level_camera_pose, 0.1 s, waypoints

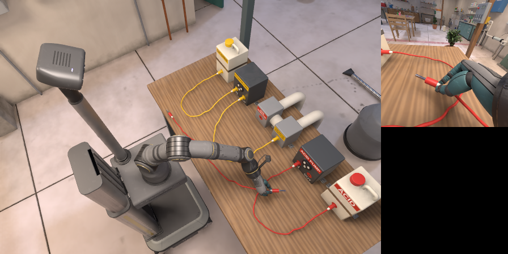R 237 1176 334, 58 81 -4, -7 0 -100, 0, tips 13 28 105, 14 43 105, 6 37 53. Base. Camera 2106, -8 86 50, 100 10 0
R559794334558581496493500400000t500500500i500500500m500500500 B500500500

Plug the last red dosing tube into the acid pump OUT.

R565793334558581504507500400000t501515495i502487495
